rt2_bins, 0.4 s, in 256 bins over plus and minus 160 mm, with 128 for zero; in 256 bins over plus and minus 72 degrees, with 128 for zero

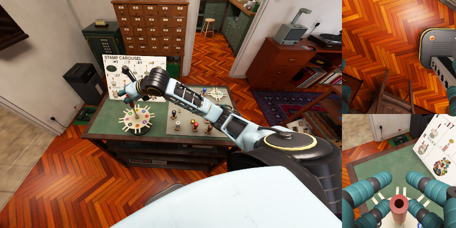R 552 -20 273, 68 46 -57, 56 -83 0, 14, tips 19 -15 131, 19 15 131, -19 16 131, -19 -16 131. L 292 451 398, 0 0 -100, 0 -100 0, 112, tips 19 66 131, 19 -66 131, -19 -66 131, -19 66 131. Base. Head -26 52. Camera 120 -31 621, 55 -27 -79, -44 -90 0

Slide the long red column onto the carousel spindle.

0 128 128 84 128 128 128 223 128 128 128 128 128 128 128 127 128 128 128 128 128 128 128 128 128 128 0 128 128 128 128 128 128 128 128 128 128 128 128 128 128 128 128 128
